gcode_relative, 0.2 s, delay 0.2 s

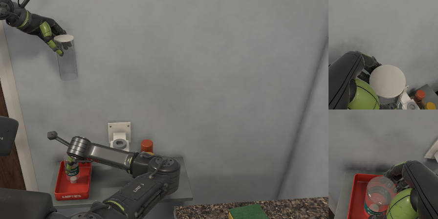R 535 -5 92, 5 40 -92, 99 -13 -1, 61, tips 16 8 125, 21 84 125, 4 83 125, -13 81 122, -28 84 110. L 567 -10 539, 2 -58 -82, -100 -4 1, 51, tips 15 -13 124, 20 -79 125, 4 -78 125, -13 -71 122, -27 -72 109. Camera -377 -402 926, 85 6 -52, 10 -99 4

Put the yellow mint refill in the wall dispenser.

T1 G91 G1 X-2.6 Y-14.2 Z24.9 A0.1 B-0.1 C-0.4 S64.4
T2 G91 G1 X0.0 Y0.0 Z0.0 A0.0 B0.0 C0.0 S36.6
